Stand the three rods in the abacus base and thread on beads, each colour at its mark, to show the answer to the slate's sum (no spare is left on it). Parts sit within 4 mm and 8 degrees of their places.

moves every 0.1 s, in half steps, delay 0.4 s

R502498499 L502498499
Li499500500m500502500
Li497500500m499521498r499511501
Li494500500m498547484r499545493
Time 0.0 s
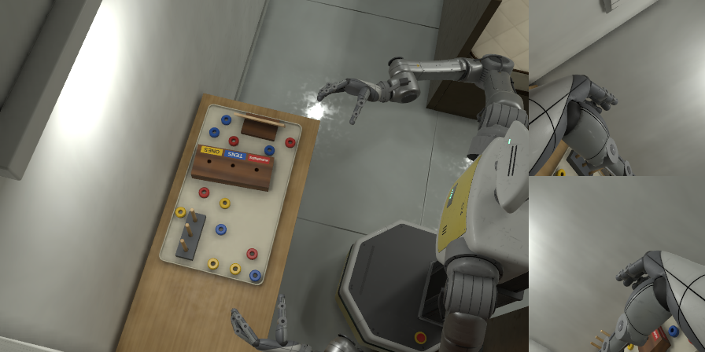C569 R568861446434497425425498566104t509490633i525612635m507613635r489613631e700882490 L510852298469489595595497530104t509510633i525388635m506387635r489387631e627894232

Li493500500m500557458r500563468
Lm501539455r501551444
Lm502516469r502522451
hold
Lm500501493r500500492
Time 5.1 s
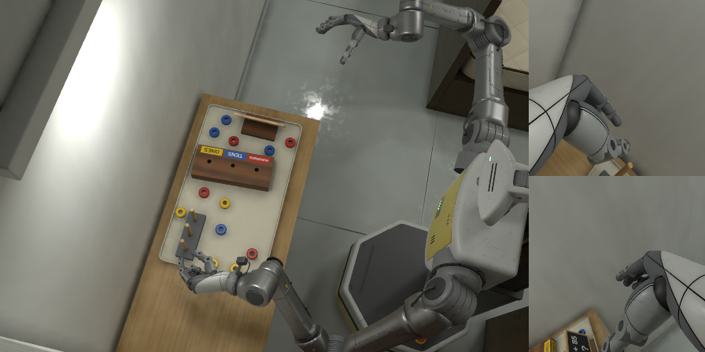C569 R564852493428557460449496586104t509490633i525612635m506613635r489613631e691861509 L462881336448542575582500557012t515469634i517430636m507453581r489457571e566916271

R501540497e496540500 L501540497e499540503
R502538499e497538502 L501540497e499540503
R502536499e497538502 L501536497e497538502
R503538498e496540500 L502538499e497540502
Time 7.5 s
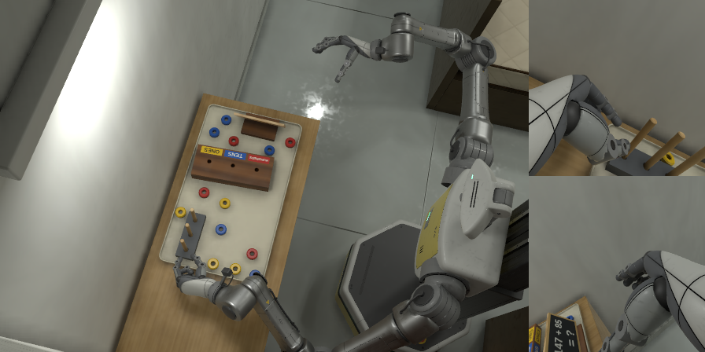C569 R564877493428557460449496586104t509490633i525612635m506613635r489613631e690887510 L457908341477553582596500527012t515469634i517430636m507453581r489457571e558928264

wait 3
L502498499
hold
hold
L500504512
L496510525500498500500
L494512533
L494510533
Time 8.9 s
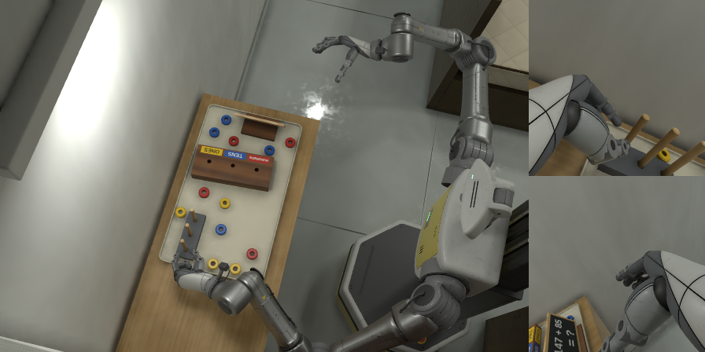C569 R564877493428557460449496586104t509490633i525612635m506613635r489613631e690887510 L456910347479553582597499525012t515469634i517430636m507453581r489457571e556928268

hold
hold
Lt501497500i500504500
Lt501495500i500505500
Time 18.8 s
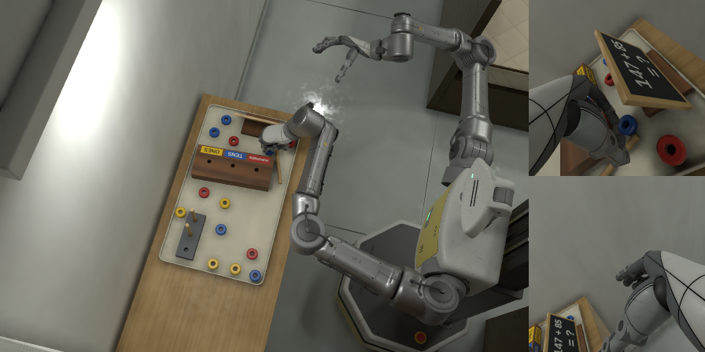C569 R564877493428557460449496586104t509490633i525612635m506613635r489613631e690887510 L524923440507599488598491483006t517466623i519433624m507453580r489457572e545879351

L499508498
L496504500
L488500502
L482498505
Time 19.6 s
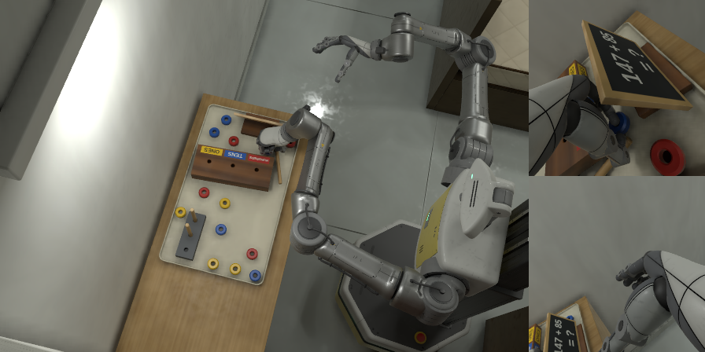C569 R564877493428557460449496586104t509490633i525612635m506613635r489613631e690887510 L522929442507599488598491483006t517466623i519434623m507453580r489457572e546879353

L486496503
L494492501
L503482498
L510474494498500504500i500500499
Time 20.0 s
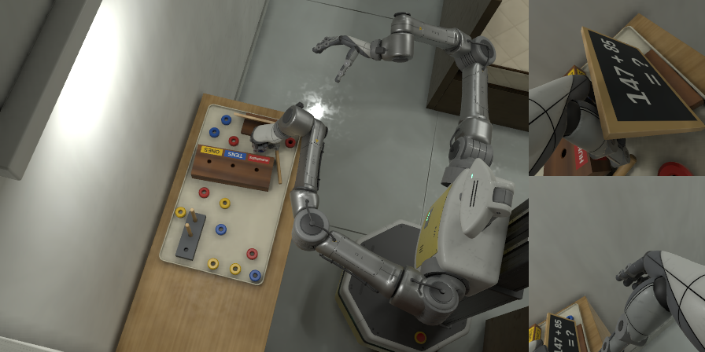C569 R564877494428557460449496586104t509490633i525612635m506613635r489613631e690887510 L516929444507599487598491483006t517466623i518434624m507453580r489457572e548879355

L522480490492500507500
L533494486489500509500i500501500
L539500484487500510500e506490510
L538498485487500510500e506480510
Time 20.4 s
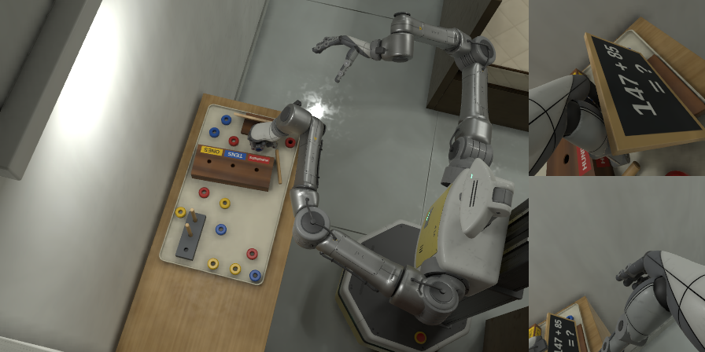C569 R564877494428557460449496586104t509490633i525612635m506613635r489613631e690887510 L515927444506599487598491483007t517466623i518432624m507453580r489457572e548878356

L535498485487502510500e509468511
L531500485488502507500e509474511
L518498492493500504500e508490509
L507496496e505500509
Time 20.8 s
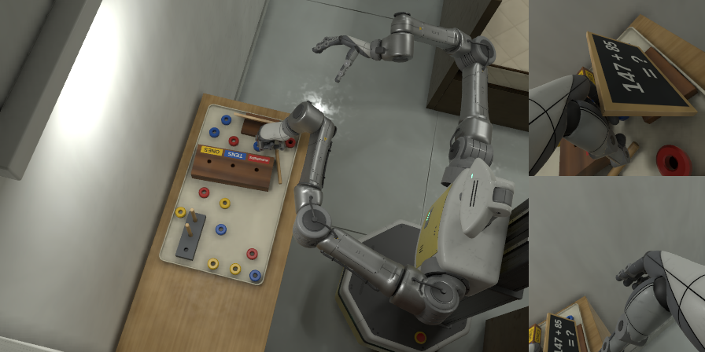C569 R564877494428557460449496586104t509490633i525612635m506613635r489613631e690887510 L522925442500598479599497483006t517466623i518433624m507453580r489457572e549876357

hold
L501498497
hold
hold
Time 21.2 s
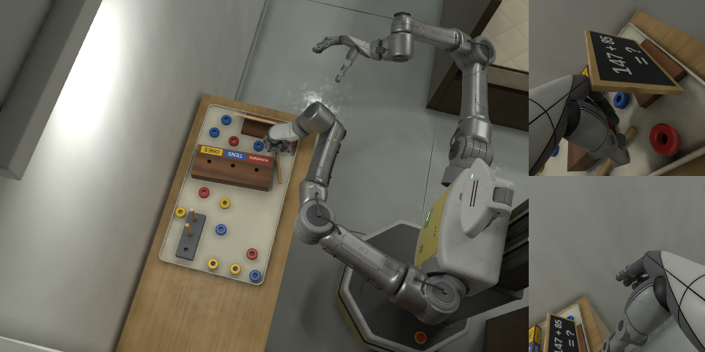C569 R564877494428557460449496586104t509490633i525612635m506613635r489613631e690887510 L527926440495596473598501483006t517466623i518433624m507453580r489457572e550871358

L501508497502500499500
L501518497503500498500
L501520497
L502516499503500501500
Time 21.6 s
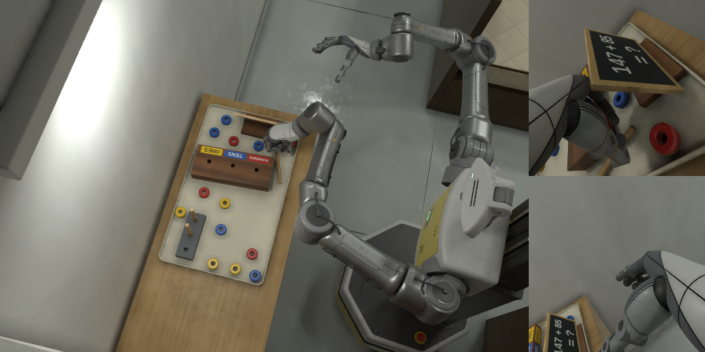C569 R564877494428557460449496586104t509490633i525612635m506613635r489613631e690887510 L527926439495596473599500483006t517466623i518433624m507453580r489457572e550871358

L503514498503500501500
L502514496
L501512497
L501510497
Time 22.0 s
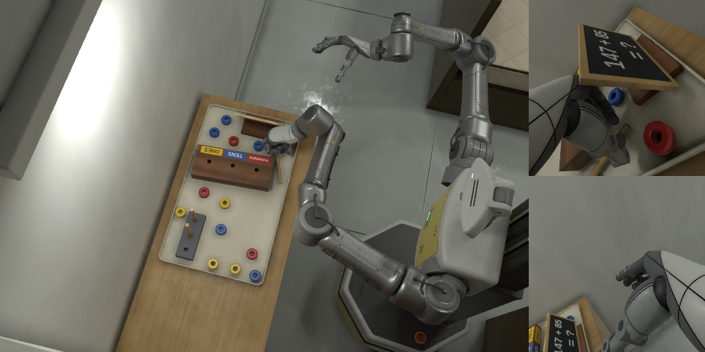C569 R564877493428557460449496586104t509490633i525612635m506613635r489613631e690887510 L527929440496597474599500483006t517466623i518433624m507453580r489457572e549873358

hold
hold
hold
hold
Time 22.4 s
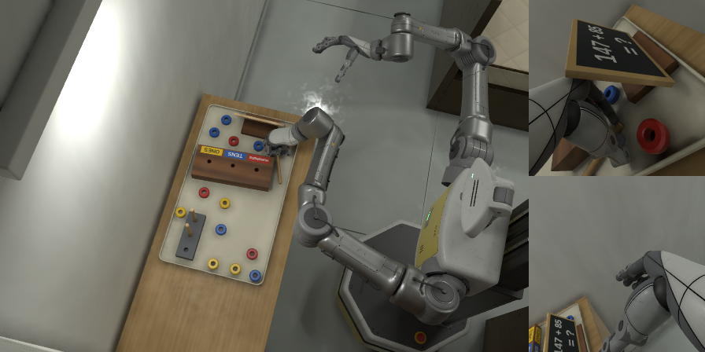C569 R564877493428557460449496586104t509490633i525612635m506613635r489613631e690887510 L527932440495597475599500483006t517466623i518433624m507453580r489457572e549876357

Lt500497500i500502501
Lt501495500i501504501
Lt501495500
Lt501494500i501505500
L503506498t500498500i500506500
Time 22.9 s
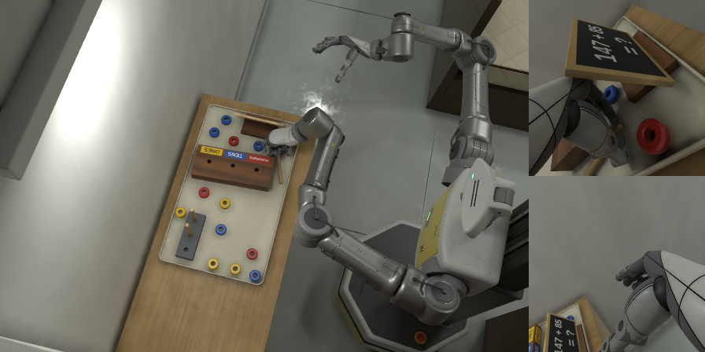C569 R564877493428557460449496586104t509490633i525612635m506613635r489613631e690887510 L527932439495597475599500483006t517466622i518433623m507453580r489457572e549876357

Lt500497499i500503499m500500499
L505506497499500498500t500495497i501506497m500500497r500500497
Lt501492496i502508496m500500496
Lt500493497r500500497
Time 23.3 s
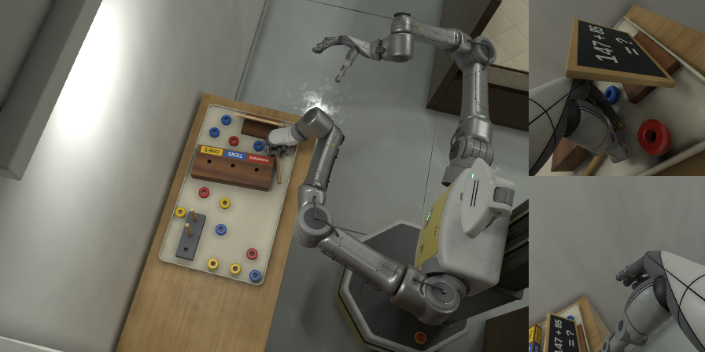C569 R564877493428557460449496586104t509490633i525612635m506613635r489613631e690887510 L526932439495597475599501483000t518461623i519435624m507453580r489457572e549876357

Lt500493498i501507498m500500497r500500497
Lt500493498m500500497r500500497
Lt500494498m500500497r500500497
Lt500494498m500500497r500499497
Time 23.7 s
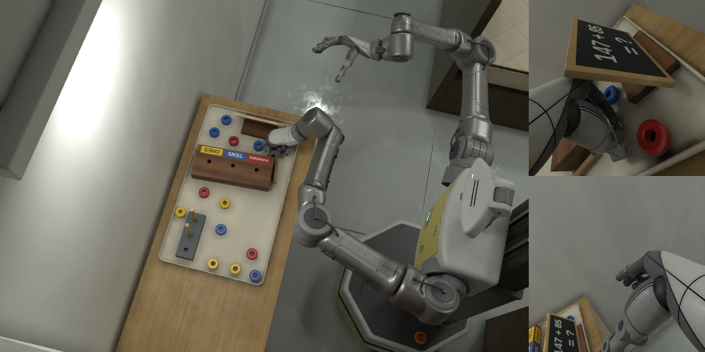C569 R564877493428557460449496586104t509490633i525612635m506613635r489613631e690887510 L526932439495597475599500483000t518459622i519436623m507453577r489457569e549876357

hold
Lt500494498m500500497r500499497
hold
Lt500494498m500499497r500499498
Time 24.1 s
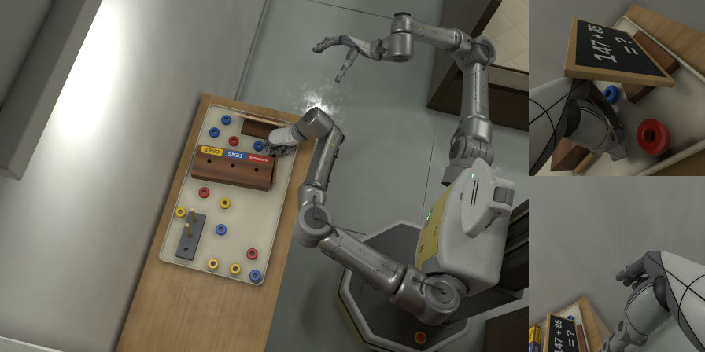C569 R564877493428557460449496586104t509490633i525612635m506613635r489613631e690887510 L526932440495597475599500483000t518459622i519436623m507453574r489457566e549876358

Lt500494498
Lt500494498m500499498r500499499
Lt500494498m500499499r500499499
Lt500494498
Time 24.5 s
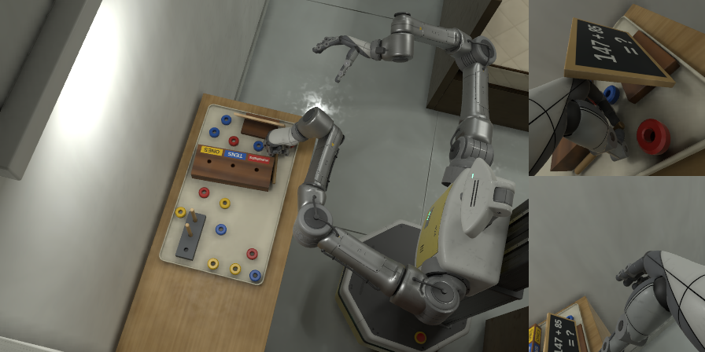C569 R564877493428557460449496586104t509490633i525612635m506613635r489613631e690887510 L526932440496597475599500483000t518459622i519436623m507453570r489455562e549876358

Lt500494498
Lt500494498
Lt500494498
L503500498t500494498
L503494498t500494498
L503484498t500493497
L501476497t500495498i501504499
L501474497t499497499i500502500m500500501r500500501
L501474497502500499500t499497498m500500503r500501502
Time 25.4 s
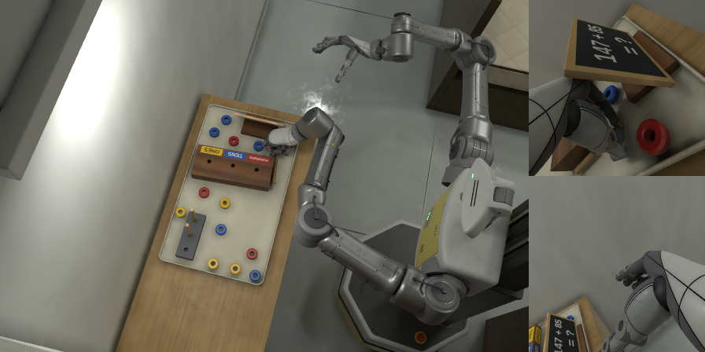C569 R564877493428557460449496586104t509490633i525612635m506613635r489613631e690887510 L527932440496597475599500483000t518459622i519436623m507452568r489454560e549876358

L501470497504500500500t499497499m500501503r500501503
L500466496506500499500t500497499m500501503
L501462495508500498500e494474485
L501456495512500498500e493458483
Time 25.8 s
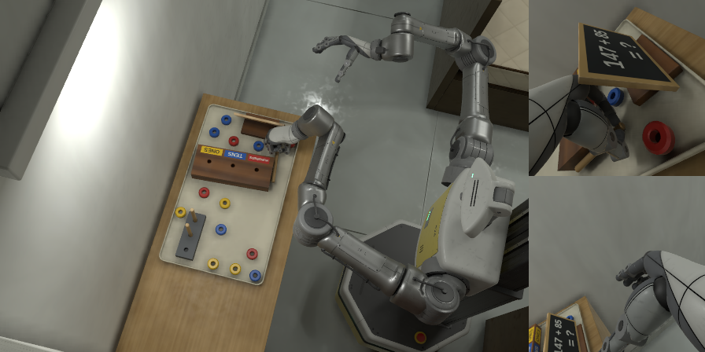C569 R564877493428557460449496586104t509490633i525612635m506613635r489613631e690887510 L527929440496597475599500483000t518460622i519436624m507451568r489454560e549874357

L502452496514500497500t500496498i501504498r500500501e493456479
L500450496512500498500t500496498e494466481
L500460496511500499500t500497499i500503499
L502478496t500498500i500502499r500500499
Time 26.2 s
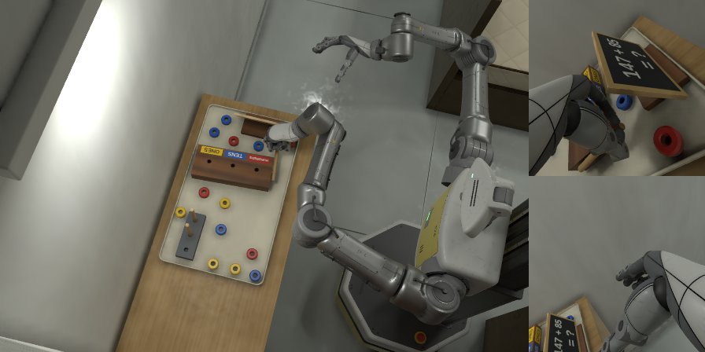C569 R564877494428557460449496586104t509490633i525612635m506613635r489613631e690887510 L527922439497598479599500483000t518460622i519436624m507453571r489455563e548870355

L501494497502498499500t500501502i500500502m499500509r500502507
Lt500499502i500502502
Lt500498501i500503501
L501502495497500499500t499505500i499497500
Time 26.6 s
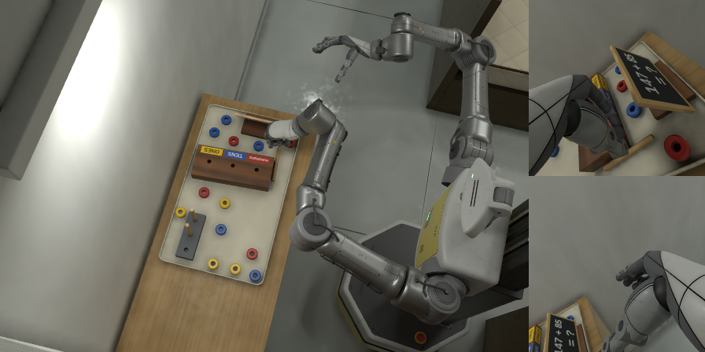C569 R564877493428557460449496586104t509490633i525612635m506613635r489613631e690887510 L527912439498599489599500483000t519456621i519440622m507453572r489455564e546862350

L500508493491500501500t498509500i499493499
L502514492486500503500t498509500i499493500
L502518492480500505500i499495500
L501520490479498503500e521496532
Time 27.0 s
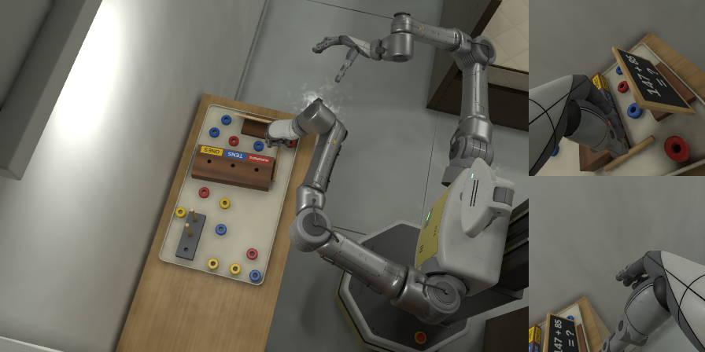C569 R564877494428557460449496586104t509490633i525612635m506613635r489613631e690887510 L527912440499599489599499484000t519455623i519441624m506453580r489457571e546862350

L503518489480498505500e522484531
L503516489480498505500e524484530
L500516488481498504500e521494529
L501518490481500504500
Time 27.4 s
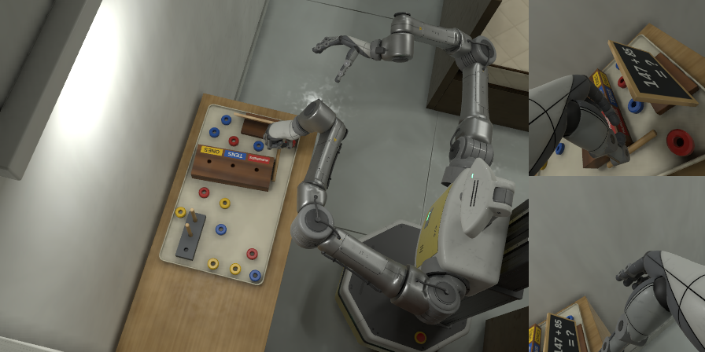C569 R564877493428557460449496586104t509490633i525612635m506613635r489613631e690887510 L527915438497598479599499484005t517464623i518434624m506453581r489457571e548862354

L501518490481498504500
L502522492485498502500
L500528493491500501500
L501534495497500502500
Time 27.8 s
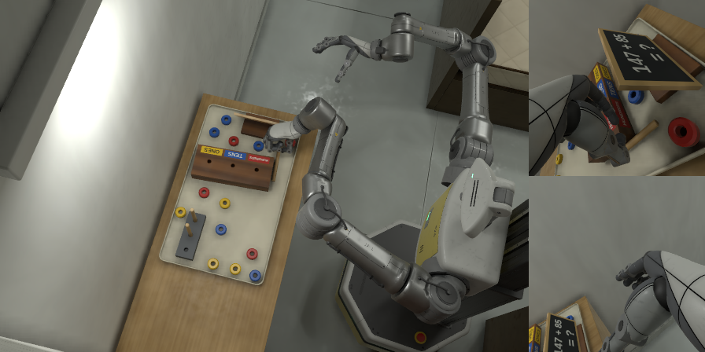C569 R564877493428557460449496586104t509490633i525612635m506613635r489613631e690887510 L527919435495593464599499486006t517465623i518433624m506453581r489457571e552859359

L502532496498500501500
L502524499
L502518499
L501516497
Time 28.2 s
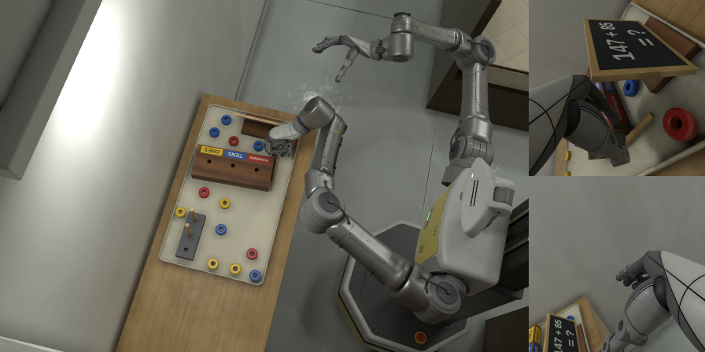C569 R564877494428557460449496586104t509490633i525612635m506613635r489613631e690887510 L526924434495589454599499487006t517465623i518433624m506453581r489457571e554863364

L500514496
L501510497
L502506496
hold
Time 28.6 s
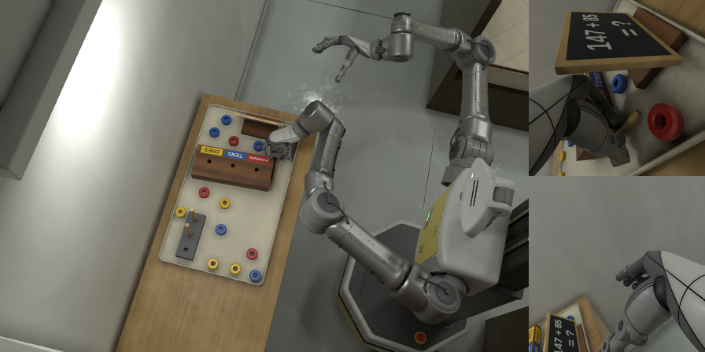C569 R564877494428557460449496586104t509490633i525612635m506613635r489613631e690887510 L527930434494588453599499487006t517465623i518433624m506453581r489457571e555866365

Lt500501500
hold
Lt500497500i500502501
Lt501495500i501504501
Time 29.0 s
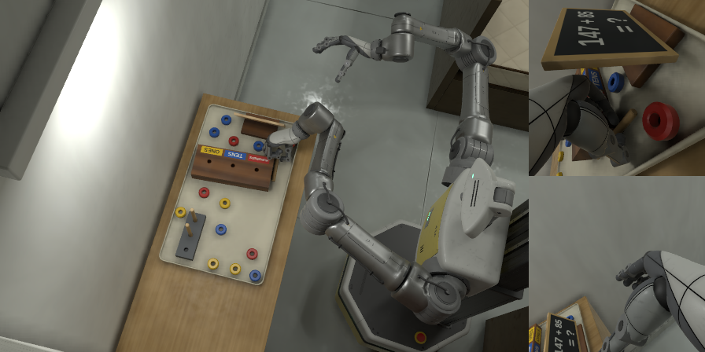C569 R565877493428557460449496586104t509490633i525612635m506613635r489613631e690887510 L526932433494588453599500487006t517465622i518433623m506453581r489457571e555868365

L503506498
Lt501495500i501504500
Lt501495500i500505500
L503508498t500498500
Li500501500
Lt501496498i501504498m500500499r500500499
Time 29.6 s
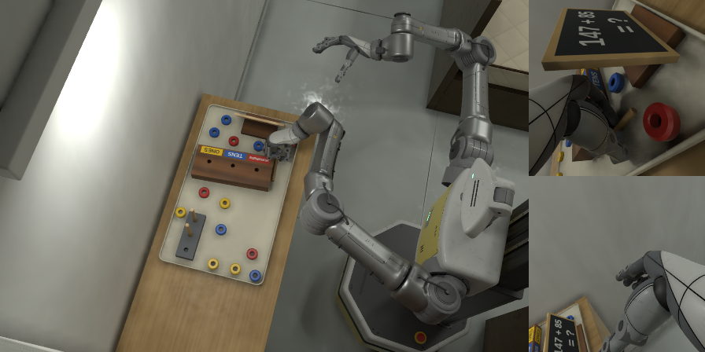C569 R564877493428557460449496586104t509490633i525612635m506613635r489613631e690887510 L526932433494588454599500487002t518461622i519434623m506453580r489457571e555868365

Lt500493497i501507497m500500496r500500497
Lt501492497
Lt500493498m500500497r500500497
Lt500493498m500500497r500500497
Lt500493498m500500497r500500497
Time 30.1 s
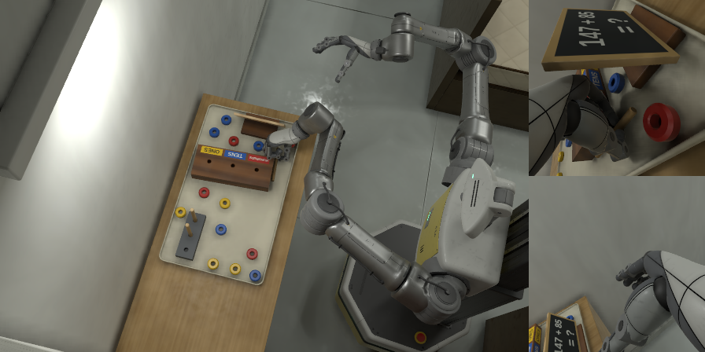C569 R564877493428557460449496586104t509490633i525612635m506613635r489613631e690887510 L526932433494588454599500487000t518459622i518434623m506453580r489457571e555868365

Lt500493498m500500497r500499497
Lt500493498m500500497r500499497
hold
Lt500494498m500500497r500499497
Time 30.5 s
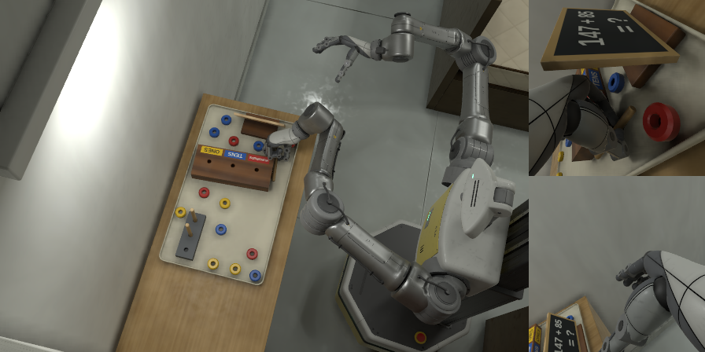C569 R564877493428557460449496586104t509490633i525612635m506613635r489613631e690887510 L526932433494588454599500487000t518458622i519435623m507453575r489457567e555868365

hold
Lt500494498m500499497r500499498
hold
Lt500493498r500499499
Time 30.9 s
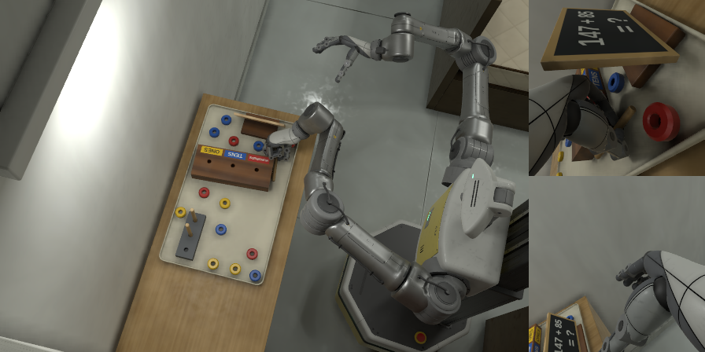C569 R564877493428557460449496586104t509490633i525612635m506613635r489613631e690887510 L526932433494588454599500487000t518458622i519435623m507453571r489456563e555868365

Lt500493498
Lt500494498
Lt500494498
Lt500494498
Lt500493498
L503504498t500493498
L503500498t500494498
L503494498t500494497i501508497
L503488498t500494497
L502482496t500494498i501506498
L501478495t500496499i501503499
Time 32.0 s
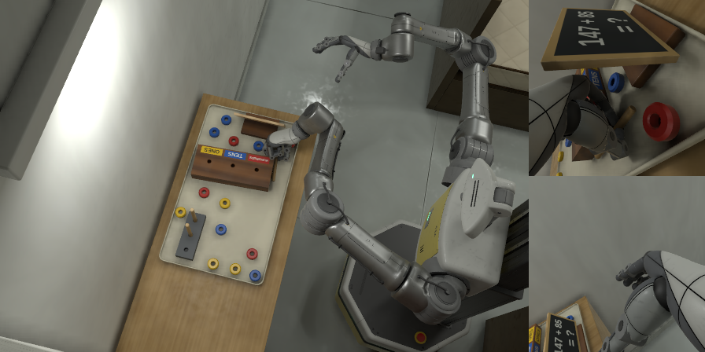C569 R564877493428557460449496586104t509490633i525612635m506613635r489613631e690887510 L526932433494588453599500487000t518458622i519435623m507452568r489454560e555868365

L501482497t499497499i500502499m500500502r500500502
L502490499t499497499m500500503r500501503
Lt499497499
Lt500497499m500500502r500501502
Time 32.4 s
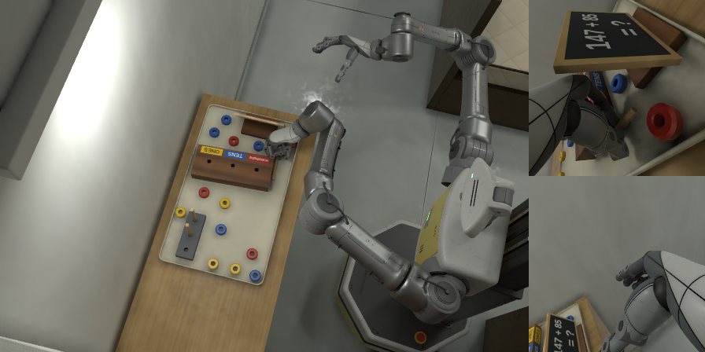C569 R564877494428557460449496586104t509490633i525612635m506613635r489613631e690887510 L527930433494588453599500487000t518458622i519436623m507452568r489454560e554867365

hold
L501492497t500497499i500503499e505494504
L501478497t500497499i500503499e506480503
L501460497t500500501i500500501m500501509r500502508e510462506
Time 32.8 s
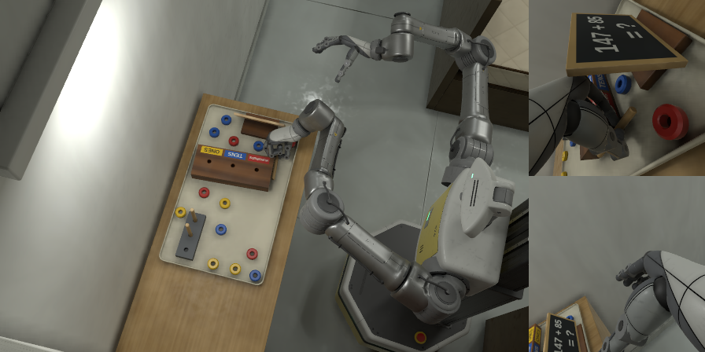C569 R564877494428557460449496586104t509490633i525612635m506613635r489613631e690887510 L527928433494588453599499487000t518458622i519436623m507452571r489455563e554865364

L502448496t500499502i500502502e514450504
L501438495504500500500t500499501
L499432494512502498500i500504500
L496440493518502495500i500505500
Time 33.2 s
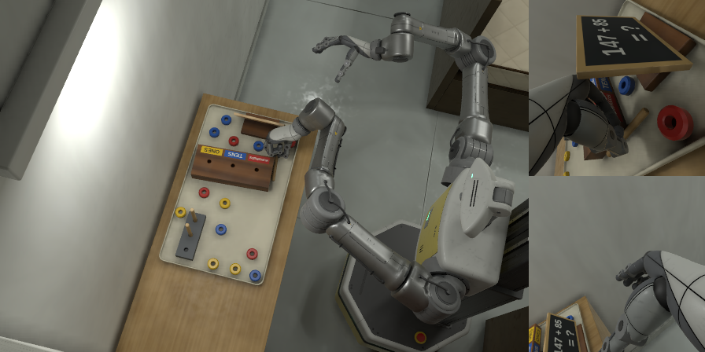C569 R564877494428557460449496586104t509490633i525612635m506613635r489613631e690887510 L527925433494588453599499487000t519454621i519439622m507452572r489455564e555863364

L499468494t500497499i500503499
Li501503498m500500498r500499498
L502500499500500500500t501496499i501503498m500500497r500500497
Lm500500496r500500497
